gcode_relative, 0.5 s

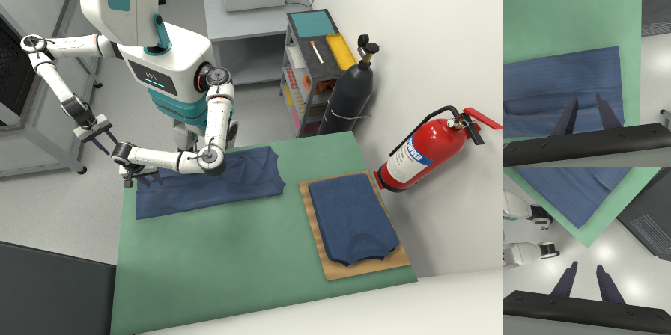R 388 -184 889, 4 7 -100, 95 -31 1, 46. L 431 100 886, -4 -1 -100, 63 -77 -2, 44. Base. Camera 595 689 1823, -40 -24 -88, -48 87 -2

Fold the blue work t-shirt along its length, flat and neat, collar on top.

T1 G91 G1 X5.8 Y50.7 Z-3.5 A-0.9 B5.7 C-14.0 S46.3
T2 G91 G1 X57.1 Y2.5 Z0.4 A2.5 B-0.1 C0.5 S43.6
